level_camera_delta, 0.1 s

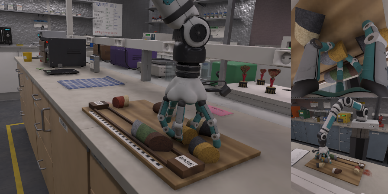R 106 237 563, -1 100 0, -82 0 -57, 41, tips 0 -35 146, 89 -29 145, 14 21 145, -14 22 145, -92 -30 144. Camera 275, 1 25 97, 100 -4 0

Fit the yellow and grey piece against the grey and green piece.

R499483500500497499485t500522490i500500500m495480491r503485493l503501501
